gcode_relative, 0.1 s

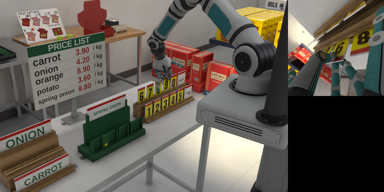R 601 -347 172, -5 -41 -91, 99 -16 2, 4, tips 0 -10 147, 110 -36 132, 7 7 147, -7 7 148, -108 -35 133. Base. Camera -180 1033 809, 50 -75 -43, -82 -57 2

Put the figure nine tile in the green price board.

G91 G1 X-2.0 Y1.0 Z15.3 A0.0 B0.0 C0.0 S0.0
M100 (index) -1.1 0.5 0.9
